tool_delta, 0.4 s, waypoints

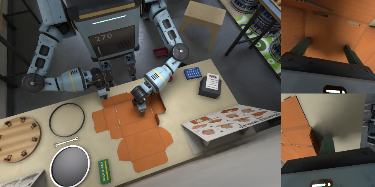R -241 1013 416, 9 95 -30, -30 31 90, 0. L -13 1018 360, 0 100 0, 30 0 -95, 100. Base. Camera 1873, -1 91 41, 100 1 0

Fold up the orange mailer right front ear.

R504483506 L501500515499500499499 B500500500
